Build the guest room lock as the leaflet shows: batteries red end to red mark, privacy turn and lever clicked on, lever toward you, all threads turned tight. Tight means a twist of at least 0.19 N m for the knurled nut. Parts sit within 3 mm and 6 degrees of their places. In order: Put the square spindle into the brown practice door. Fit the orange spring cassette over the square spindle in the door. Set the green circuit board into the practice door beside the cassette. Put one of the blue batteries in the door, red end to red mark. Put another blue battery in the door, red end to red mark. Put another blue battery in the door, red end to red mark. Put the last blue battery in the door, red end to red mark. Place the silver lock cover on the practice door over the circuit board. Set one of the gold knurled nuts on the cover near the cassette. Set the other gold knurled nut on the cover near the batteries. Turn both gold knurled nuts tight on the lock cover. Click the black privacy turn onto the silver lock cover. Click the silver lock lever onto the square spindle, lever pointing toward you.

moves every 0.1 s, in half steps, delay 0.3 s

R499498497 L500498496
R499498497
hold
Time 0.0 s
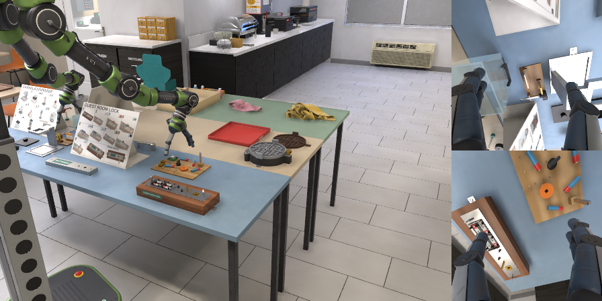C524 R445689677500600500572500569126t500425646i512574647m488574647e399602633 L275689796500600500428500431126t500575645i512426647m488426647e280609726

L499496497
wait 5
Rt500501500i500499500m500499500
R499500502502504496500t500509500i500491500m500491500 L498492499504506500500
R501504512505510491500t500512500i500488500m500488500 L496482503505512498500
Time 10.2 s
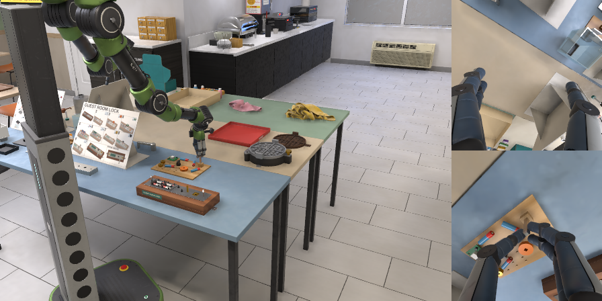C524 R466710707500600500549500413002t500490646i512510647m488508647e426617629 L342647830500600500400500510126t500575645i512426647m488426647e344605744

Rt500507497i500493497
R499498497t500506498i500492497
hold
hold
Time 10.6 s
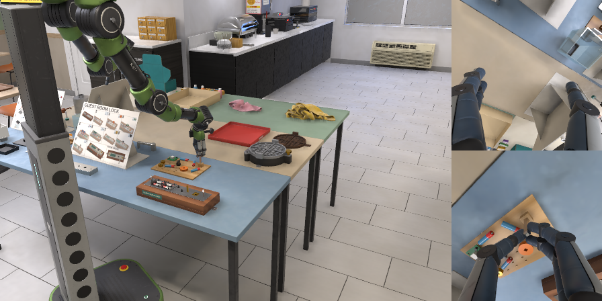C524 R466711707500600500549500413000t500492644i512509647m488505645e426617629 L342647830500600500400500510126t500575645i512426647m488426647e344605744

R499488497
R500476496
R499456488
R500442478
R498438443
R499444405i500491496
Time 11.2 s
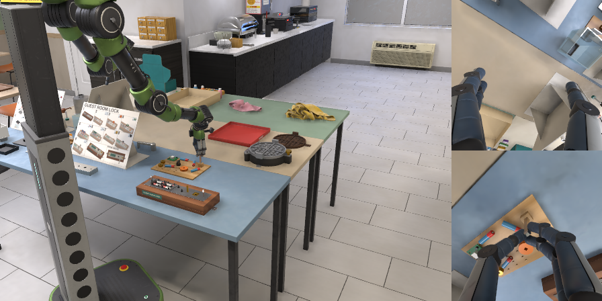C524 R466709707500600500549500413000t500492645i512510647m488503644e426618628 L342647830500600500400500510126t500575645i512426647m488426647e344605744

R499456371499500502500
R500464352
R498470342
R499476337
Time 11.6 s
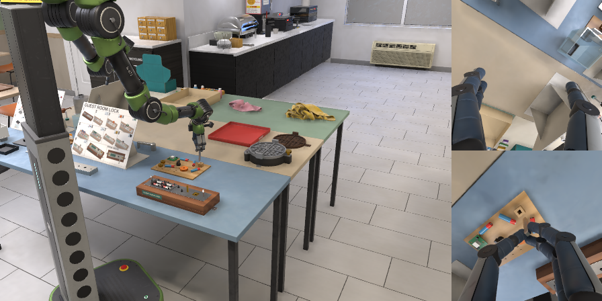C524 R466700699500600500549500413000t500493645i512510647m488503644e420623618 L342647830500600500400500510126t500575645i512426647m488426647e344605744

R499482337
R499486337
R499490337
R499494337
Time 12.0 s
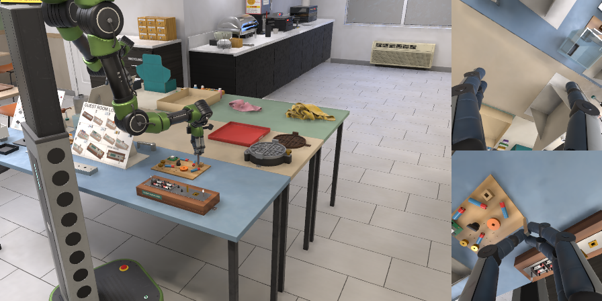C524 R466694674500600501549501413000t500492645i512509647m488503644e409629601 L342647830500600500400500510126t500575645i512426647m488426647e344605744

R499502340
R500506347
R499514367
R500518392
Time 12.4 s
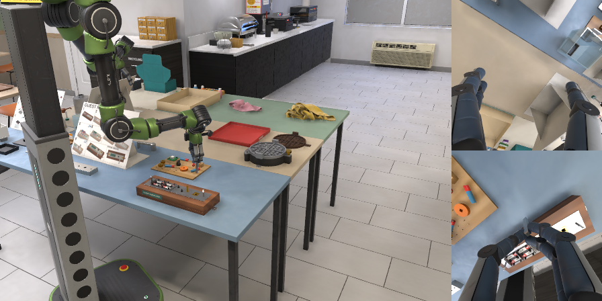C524 R466692646500600501549501413000t500492645i512509647m488503644e398630591 L342647830500600500400500510126t500575645i512426647m488426647e344605744

R497522427
R500520457
R500516478
hold
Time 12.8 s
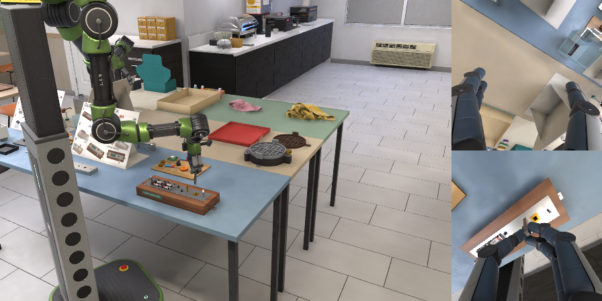C524 R466693623499600501549501413000t500492645i512509647m488503644e390630590 L342647830500600500400500510126t500575645i512426647m488426647e344604744

R499504493
hold
hold
hold
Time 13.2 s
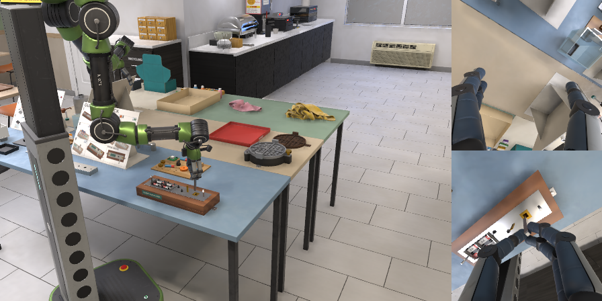C524 R466696618499600500549500413000t500492645i512509647m488503644e390630590 L342647830500600500400500510126t500575645i512426647m488426647e344604744

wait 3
R500502500499502497500
R499504502498506495500t500505498i500490496m500498500
R498504504495508493500
R497504505493510492500
R497506505493510492500
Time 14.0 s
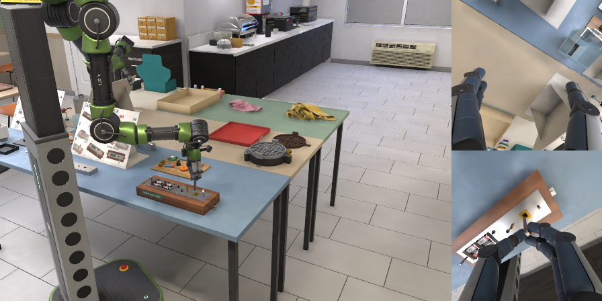C524 R466697618500600500549500413000t500492645i512509647m488503644e390630590 L342647830500600500400500510126t500575645i512426647m488426647e344605744

R498510504
R500510500
R501510498
R501510498
